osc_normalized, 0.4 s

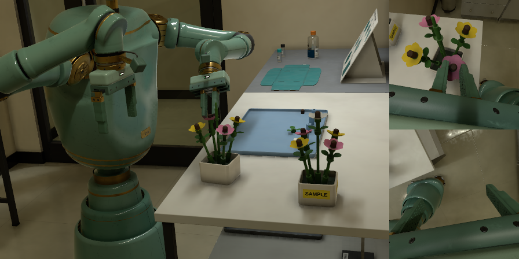R 361 -441 1083, 0 0 -100, 0 -100 0, 110. L 409 -51 978, 23 -67 -70, -97 -13 -20, 20. Base. Camera 1047 -1428 1457, -42 84 -33, 90 42 -8

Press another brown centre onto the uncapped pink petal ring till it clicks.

[0.000, 0.000, 0.000, 0.000, 0.000, 0.000, -1.00, -0.010, 0.015, 0.047, -0.003, 0.001, 0.005, 0.63, 0.000, 0.000, 0.000]
